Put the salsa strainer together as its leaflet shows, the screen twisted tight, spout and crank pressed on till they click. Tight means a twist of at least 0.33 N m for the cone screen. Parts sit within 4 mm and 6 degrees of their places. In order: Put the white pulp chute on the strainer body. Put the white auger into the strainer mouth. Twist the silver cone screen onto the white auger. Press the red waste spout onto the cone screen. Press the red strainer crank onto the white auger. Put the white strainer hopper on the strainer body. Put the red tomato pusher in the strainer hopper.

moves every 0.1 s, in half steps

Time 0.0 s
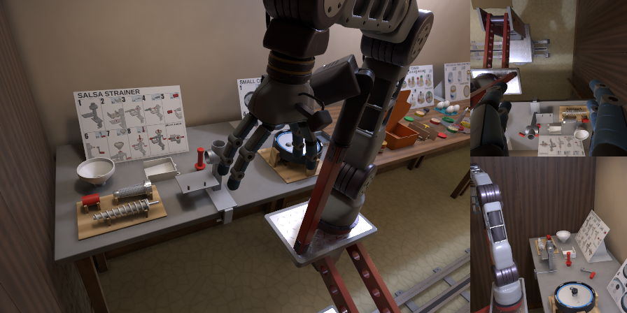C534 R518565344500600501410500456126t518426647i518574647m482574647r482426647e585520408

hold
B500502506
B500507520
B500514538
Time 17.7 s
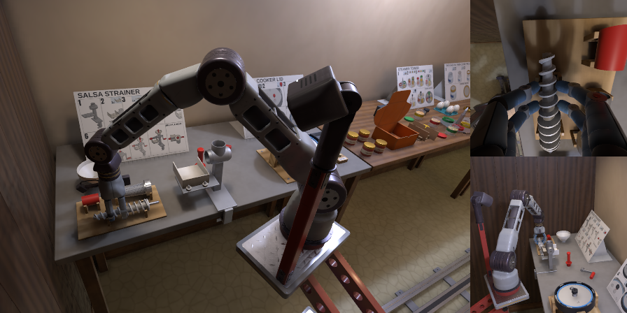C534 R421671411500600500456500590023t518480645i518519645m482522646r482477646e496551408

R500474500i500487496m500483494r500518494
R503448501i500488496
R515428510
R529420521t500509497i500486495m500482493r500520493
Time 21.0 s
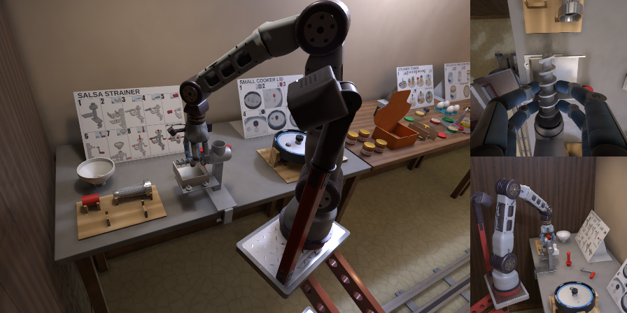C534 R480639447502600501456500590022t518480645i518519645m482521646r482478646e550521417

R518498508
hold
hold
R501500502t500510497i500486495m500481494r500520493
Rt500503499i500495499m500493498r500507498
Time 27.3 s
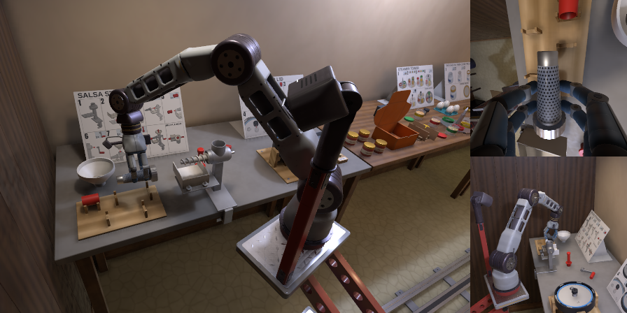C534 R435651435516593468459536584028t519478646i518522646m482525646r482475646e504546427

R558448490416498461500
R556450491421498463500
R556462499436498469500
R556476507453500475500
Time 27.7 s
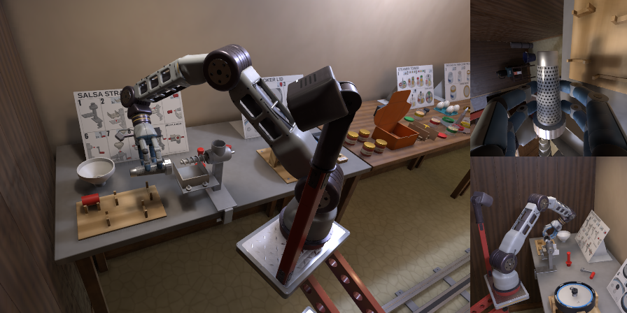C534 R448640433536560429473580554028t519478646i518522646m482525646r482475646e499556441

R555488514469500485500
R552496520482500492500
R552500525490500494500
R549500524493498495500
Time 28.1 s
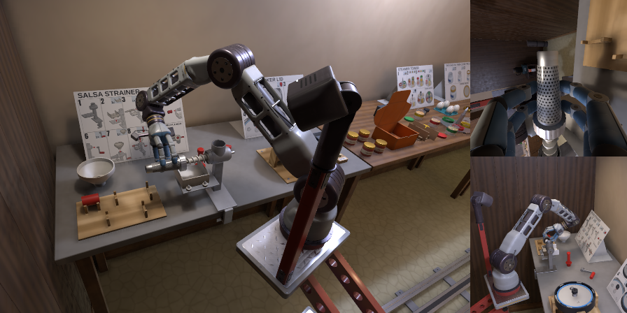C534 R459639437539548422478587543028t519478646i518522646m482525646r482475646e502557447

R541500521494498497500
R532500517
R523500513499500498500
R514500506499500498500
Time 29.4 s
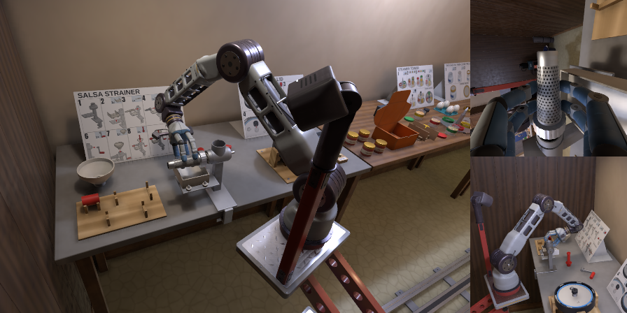C534 R473639444541542419481591538028t519478646i518522646m482525646r482475646e508554452

R516500509499500498500
R516500509
R515500508497500499500
R514500506
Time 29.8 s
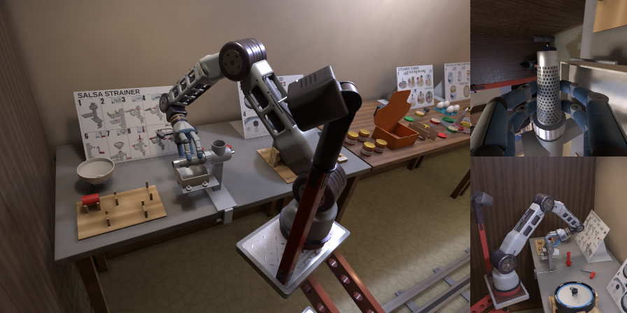C534 R478639446541541419482591537028t519478646i518522646m482525646r482475646e510553453

hold
R503500501
hold
hold
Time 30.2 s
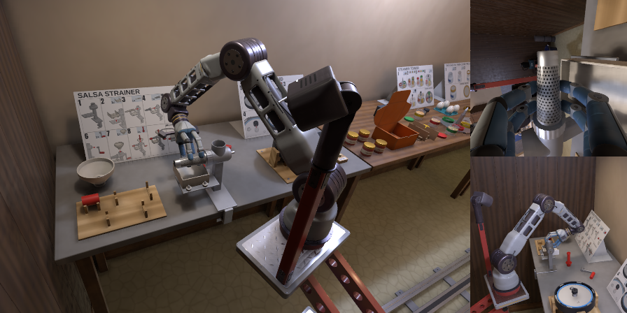C534 R478639447541541419482591537027t519478646i518522646m482525646r482475646e510553454

R502500499509500504500t500525488i500464481m500463482r500537482
R502498499521500509500t500531485i500457475m500456477r500544476
R504496498530498514500t500531484i500457474m500456476r500545475
R502496499536498517500
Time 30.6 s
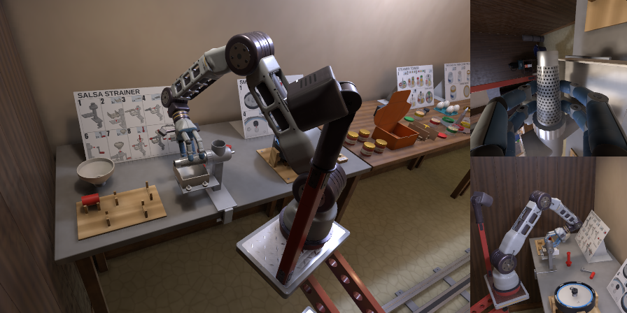C534 R479639446538556426475583550026t519479645i518522646m482524646r482476646e514548450

R504496498541500521500
R504494498544500522500
R504494498545500521500
R504496498545500521500
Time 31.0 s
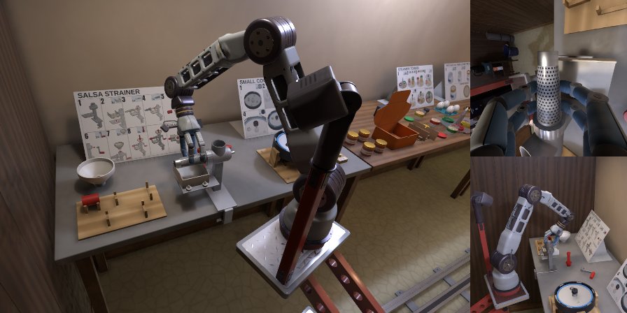C534 R479639446529578445465562570026t519479645i518522645m482524646r482476646e525535438

R504496498544500522500
R504496498544500522500
R504496498545500521500
R504496498545500521500
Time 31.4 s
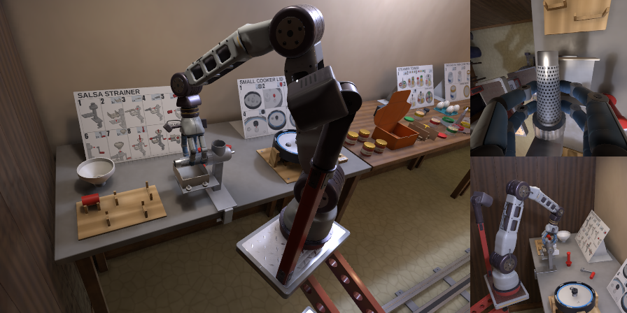C534 R479639446514596476457527586026t519479645i518521645m482524646r482476646e538526426

R504496498544500522500
R504498498544500522500
R505498497545500521500
R505498497545500521500
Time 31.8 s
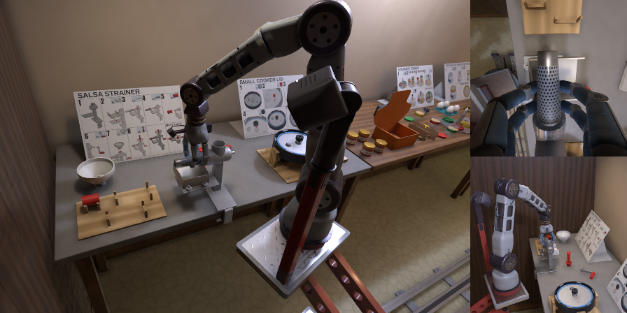C534 R479639446498600508455492589026t519479645i518521645m482524646r482476646e550521416

R505500497544500522500
R506500499544500522500
R506500499544500522500
R505500497544500522500
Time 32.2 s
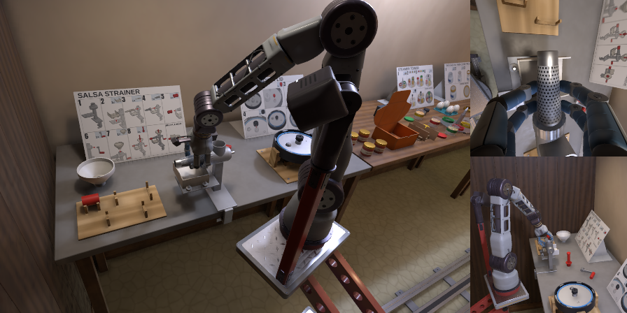C534 R479639446483591538459459581026t519479645i518522646m482524646r482476645e559519410

R505502497543500520500
R504502500537500519500
R503500501531500515500t499529486i501456473m501454474r501542478
R503498501524500512500t499528487i501455472m501453472r501541479
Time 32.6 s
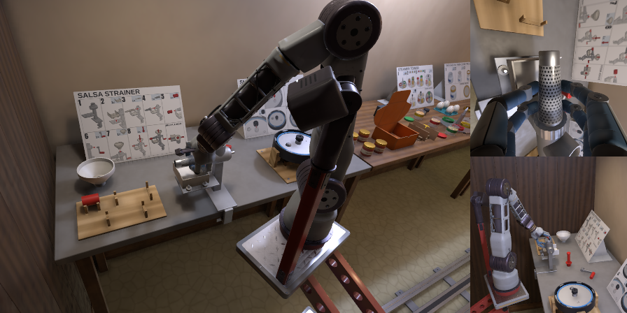C534 R479640446473578556464437569026t519481644i518524647m482526647r482478644e558519407

R502498504515500508500i501453471m501452472r501541480
hold
hold
Rt500521491i501462480m501461481r501531487
R504496507t500507498i500486496m500486496r500512498
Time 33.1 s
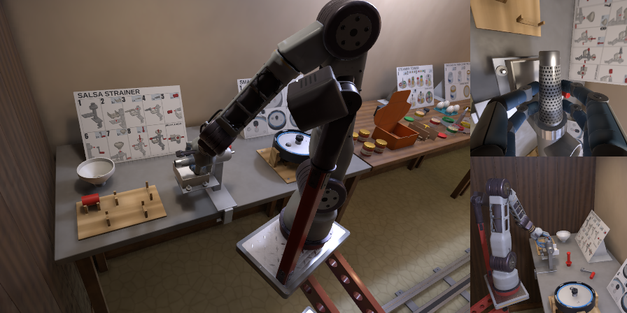C534 R479640446472576558465435568027t518481644i518524647m482526647r482478644e558519407

Rt500499500i500501500m500501500r500500501
hold
Rm500501500r500501500
Rt500501500i500501500m500501500r500502500
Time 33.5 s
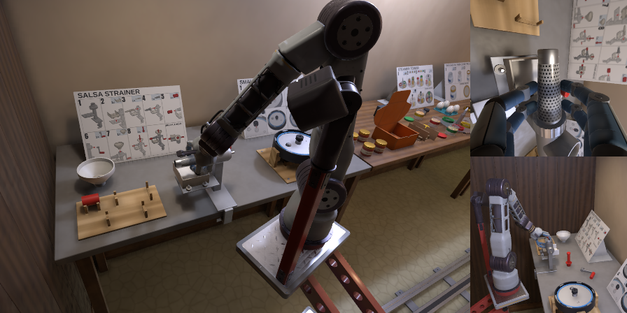C534 R480639446471575559466434567032t518477645i518525647m482528647r482474645e558519407

Rt500499500i500503500m500503500r500500499
Rt500494501i500508500m500506500r500495500
R499500503t500490501m500505499r500492500
Rt500489501i500506499r500491501
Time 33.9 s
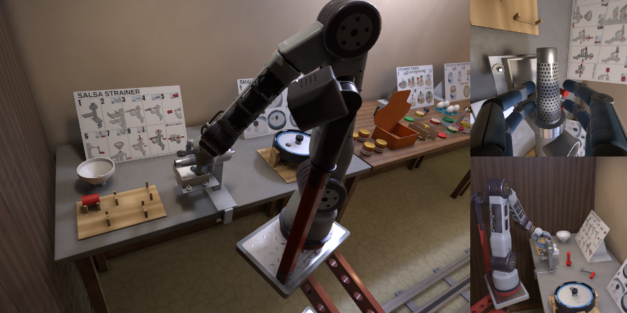C534 R480639447471575560466433566046t519470646i518532647m482533647r482469645e558519407

Rt500494501r500495501
R501494497497500499500t500499500i500501499r500499501
R503482494488500495500t500501500r500502501
R506468490481500490500t500501500
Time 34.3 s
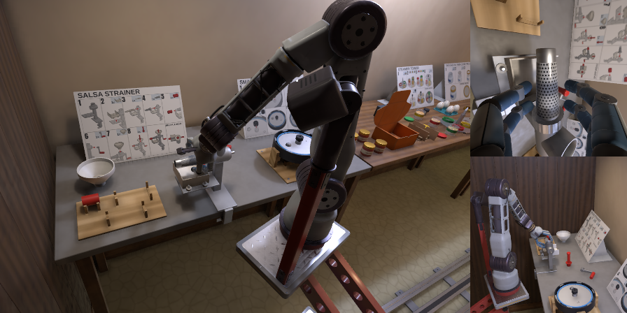C534 R480637446473578556464438570050t519467646i518533646m482533647r482466646e561519407

R506458486475500486500
R489460479473500487500
R463468477473500487500
R433482477476500488500
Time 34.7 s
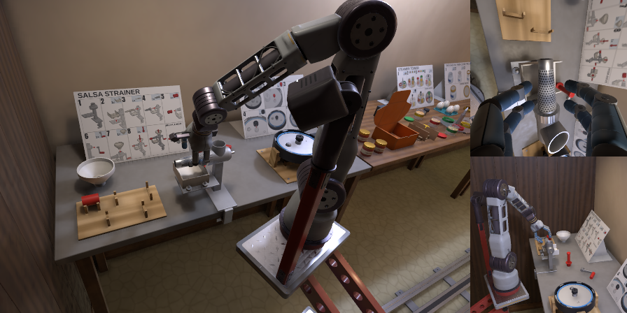C534 R478630442480588542460453579050t519467646i518533646m482533647r482467647e566518407

R410492475482500492500
R396500476485500492500
R394502475486500494500
R392504476486500494500
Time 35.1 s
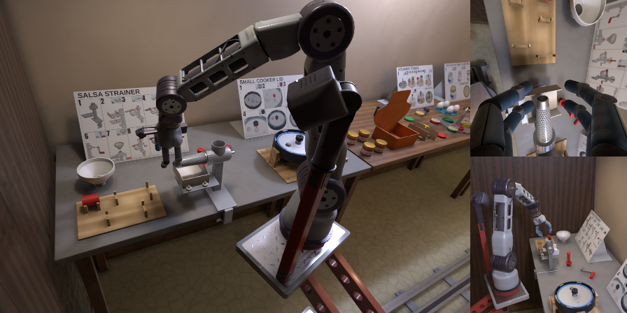C534 R455629435487595530458468584050t519467646i518533646m482533647r482467647e547522409

R394506475486498494500
R394514475484498495500
R395520477484500495500
R396530478486500494500
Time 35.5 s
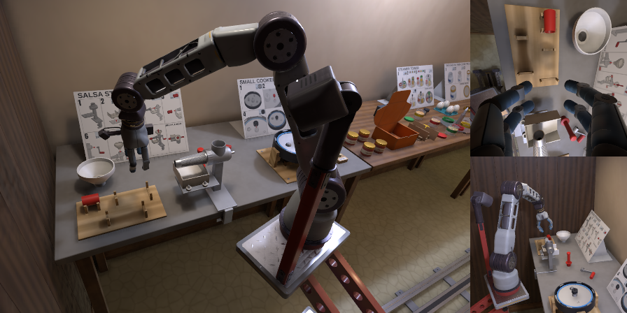C534 R432633430492598519456480587050t519467646i518533646m482533647r482467647e525530410

R399538477486500496500
R402544477486500496500
R402546477486500496500
R405546478486498496500
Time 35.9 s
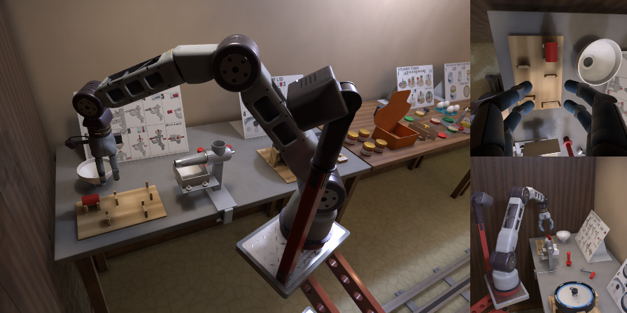C534 R411642424496600509455490589050t519467646i518533646m482533647r482467647e504544412

R409544478488500495500
R420540481488500495500
R432534484489500497500
R453528489493500499500
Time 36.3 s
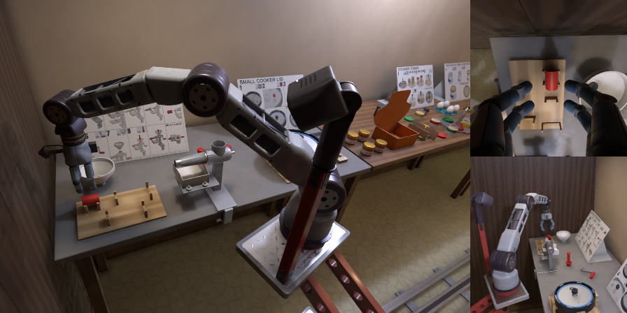C534 R395650420500600501455499589050t519467646i518533646m482533647r482467647e487562413

R472528494
R487524498498500501500
R495518498
R499510498
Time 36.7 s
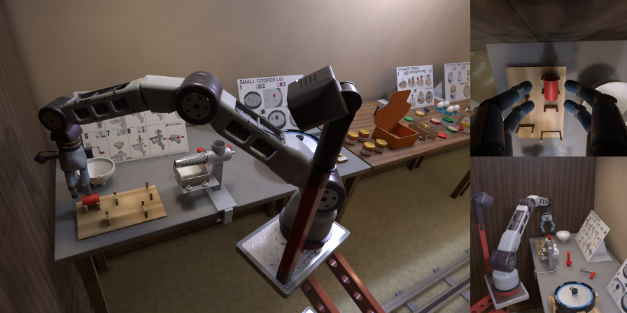C534 R392654419500600500455500589050t519467646i518533646m482533647r482467647e484568413

R500502500
hold
hold
R500500500
R498514501
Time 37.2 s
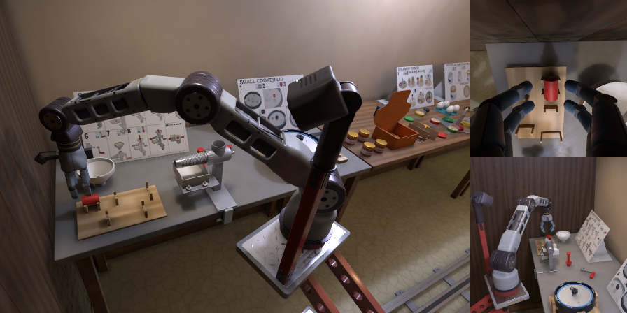C534 R392655419500600500455500589050t519467646i518533646m482533647r482467647e484568413

R496536505
R494552506
R494552506
R496544505500502500500
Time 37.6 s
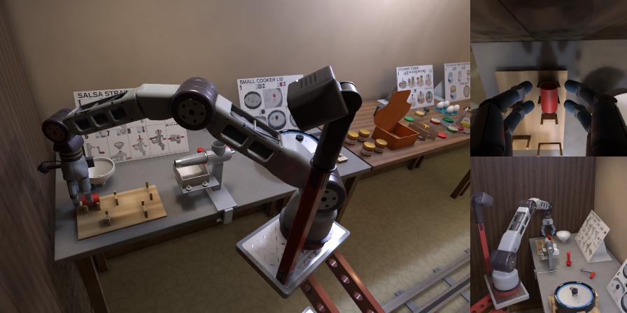C534 R391665420500600500455500589050t519467646i518533646m482533647r482467647e481572413

R499538503
R500528500
R500518500
R500510500
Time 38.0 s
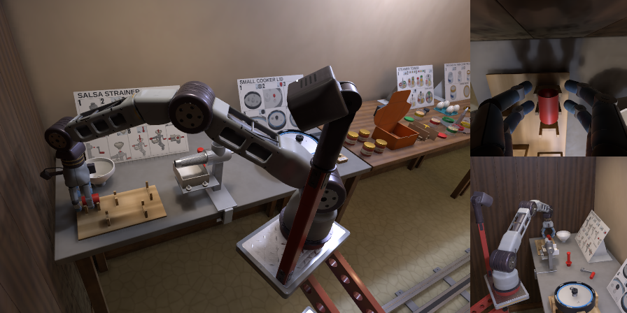C534 R391670421500600500456500590050t519467646i518533646m482533647r482467647e480575414

hold
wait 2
Rt500503500i500497500m500497500r500504500
R500502500t500506500i500493500m500493500r500507500
Rt500509500i500490500m500490500r500510500
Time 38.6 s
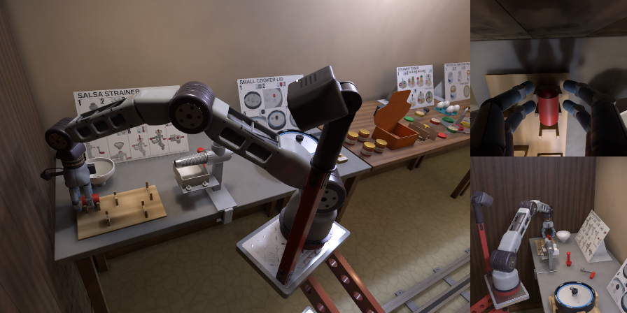C534 R391670421500600500456500590043t519471646i518530646m482530647r482471647e479575414

Rt500511500i500489500m500488500r500511500
Rt500502499i500497499m500496499r500504499
Rt500506498i500490497m500490497r500511496
Rt500510496i500484494m500482493r500520492
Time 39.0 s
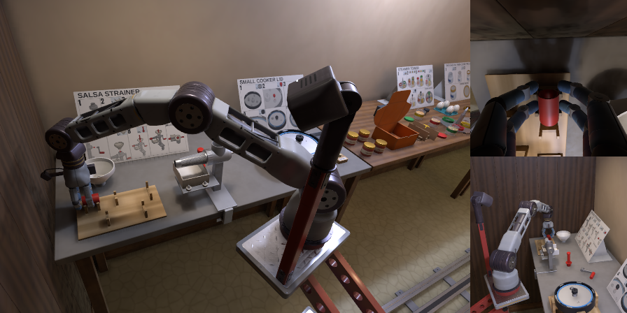C534 R391670421500600500456500590029t519477645i518522645m482524646r482476646e479575414

Rt500515495i500479492m500477491r500524490
Rt500511496i500485494r500523491
Rt500505498i500493497
R500496500t500501500i500499500
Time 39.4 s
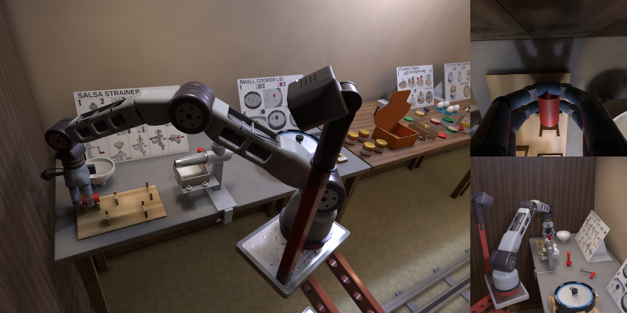C534 R391670421500600500456500590000t519490641i518504639m482523646r482478645e479575414

R504476500
R513452502
R537438505i500499500
R562440510
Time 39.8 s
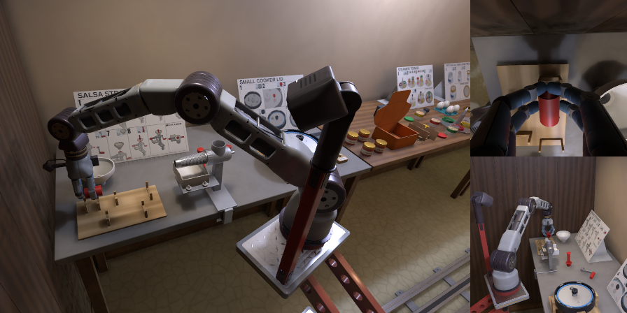C534 R397661421500600500456500590000t519490642i518504640m482523646r482478645e484568414

R582446513
R593454516
R597456516
R597458516
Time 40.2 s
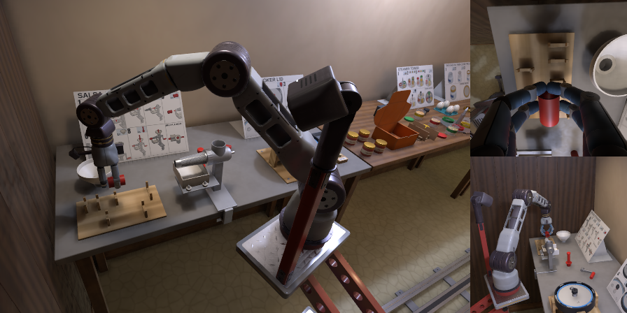C534 R416651425499600500456500590000t519490642i518504640m482523646r482478645e499549415

R597458516
R597458516
R593460514
R589462514
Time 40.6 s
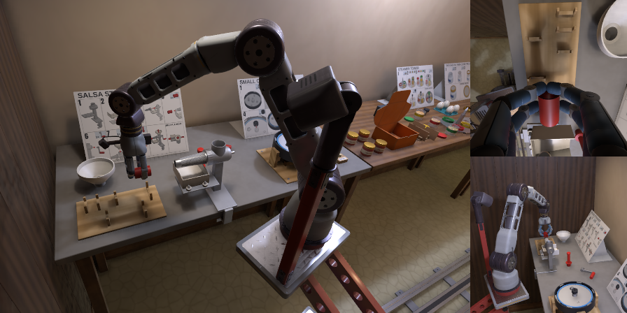C534 R437642428499600500456500590000t519490642i518504640m482523646r482478645e516535415

R574470515
R559482516
R543492513
R532494513
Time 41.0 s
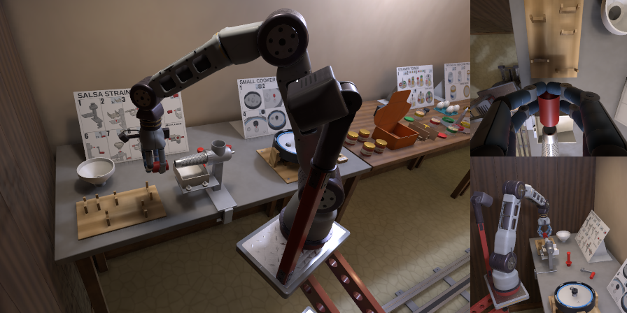C534 R448638431500600500456500590000t519490642i518504640m482523646r482478645e528529415

R521498509
R513500507
hold
hold
hold
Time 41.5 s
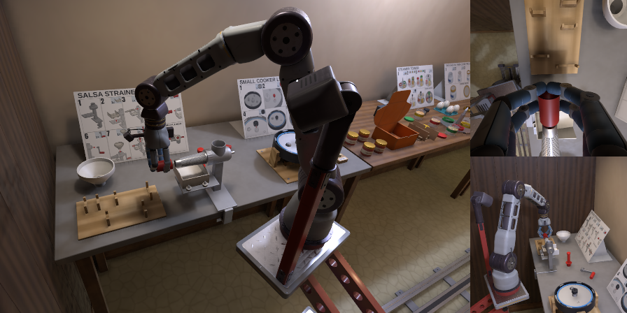C534 R451638432500600500456500590000t519490642i518504640m482523646r482478645e530528416

R506502503
R512504505500498500500
R515502508
R515502508
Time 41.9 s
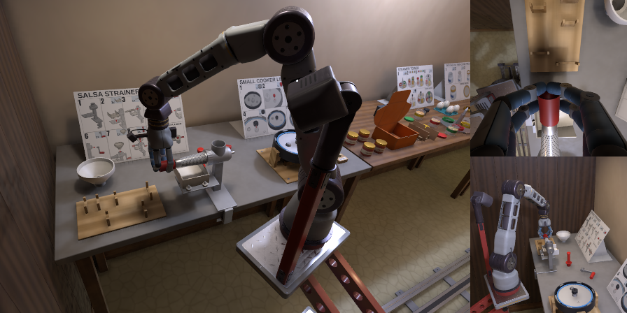C534 R453639434500600500455500589000t519490642i518504640m482523646r482478645e531527416

R515500508
R514500506
R514498506
R514500506
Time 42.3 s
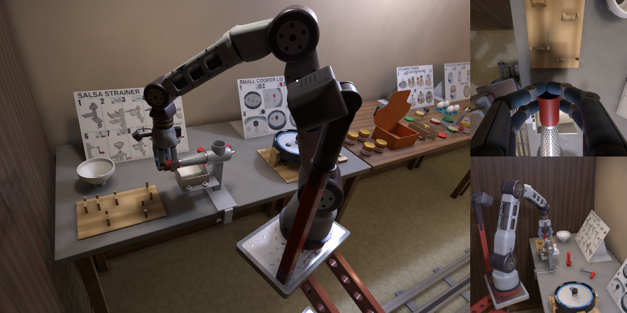C534 R456639435500600500455500589000t519490642i518504640m482523646r482478645e534526416

R509500504
R504500503501500497500
R497500499r500522492
R493502495
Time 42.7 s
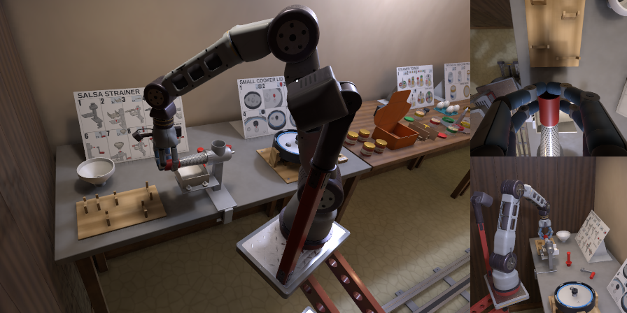C534 R456639435501600500455500589000t519490642i518504640m482523646r482478645e534526416

R494500497
R495500498
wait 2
R497500499t500500499m500478492
Rt500495501i500506502m500485495r500515495
Rt500485504i500518506m500498499r500501500
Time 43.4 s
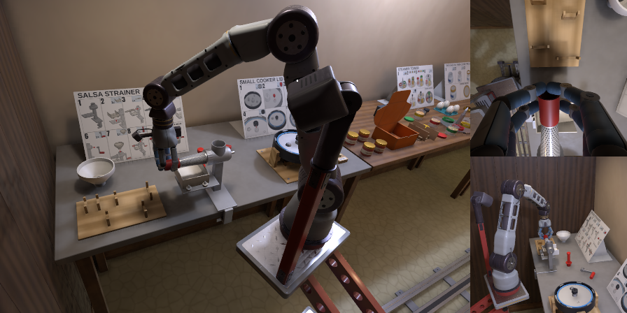C534 R456639435501600500455500589000t519489641i518505640m482523646r482478645e533526416

Rt500480505i500526507m500508501r500491501
Rt500483504i500523505m500509501r500489501
Ri500514502m500510501r500489501
Rm500505500r500495500
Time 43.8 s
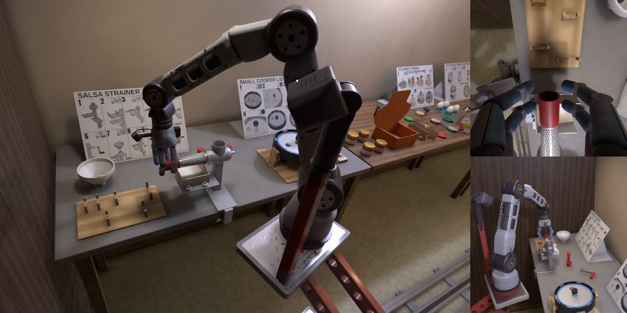C534 R456639435501600500455500589042t519470646i518528646m482530647r482470646e533527416

Rt500501500i500499500m500499500r500501500
R501482502t500503499i500496499m500496499r500504499
R502456504t500512497i500482496m500482496r500517496
R514440522500504500500t500501500i500499500m500499500r500501500
